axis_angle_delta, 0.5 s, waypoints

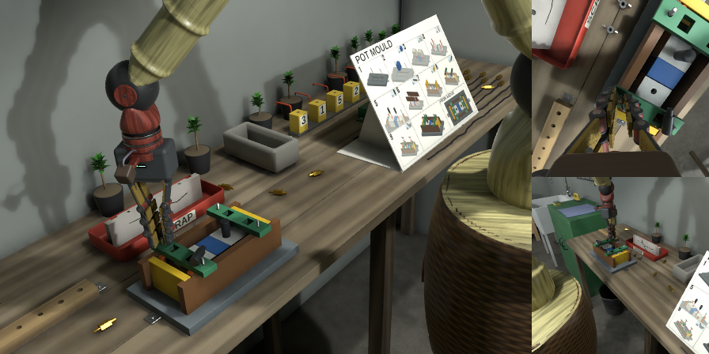R 649 162 112, 0 0 -100, -99 -17 0, 12. Camera 144 901 693, 32 -81 -49, -94 -33 -7

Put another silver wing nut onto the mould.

position: 0.0 -0.1 0.0; rotation: 0.00 -0.28 -0.96 0.7; gripper: 2.6
